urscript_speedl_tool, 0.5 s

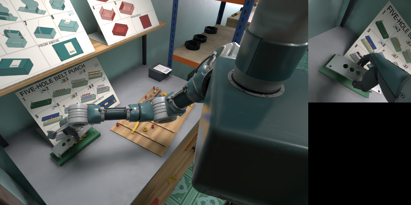R -348 656 511, 0 100 4, -80 -2 60, 52, tips 15 14 124, 24 81 126, 7 81 126, -10 43 56, -22 42 51. Base. Camera 736, 2 66 75, 100 -3 0

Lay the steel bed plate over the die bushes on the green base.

speedl(in_tool([-0.004, -0.002, 0.004, -0.04, 0.31, 0.02]), a=5)
rq_move(157)
set_thumb([0.000, 0.000, 0.000])
set_index([0.000, 0.000, 0.000])
set_middle([0.000, 0.000, 0.000])
set_ring([0.000, 0.000, 0.000])
set_little([0.000, 0.000, 0.000])
set_base([0.000, 0.000, 0.000])
